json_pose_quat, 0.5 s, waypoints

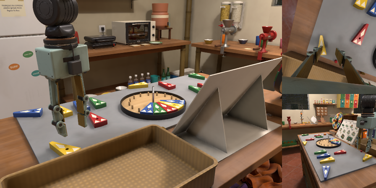R 662 387 99, 0 -2 -100, 26 -97 2, 62. Base. Camera 6 592 431, 76 -55 -34, -59 -81 -1
{"arm": {"position": [0.662, 0.387, 0.099], "rotation": [0.008, 0.991, 0.130, 0.000], "gripper": 0.062}, "base": [0.000, 0.000, 0.000]}

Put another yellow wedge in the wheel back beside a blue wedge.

{"arm": {"position": [0.655, 0.429, 0.083], "rotation": [0.001, 0.981, 0.192, 0.002]}}
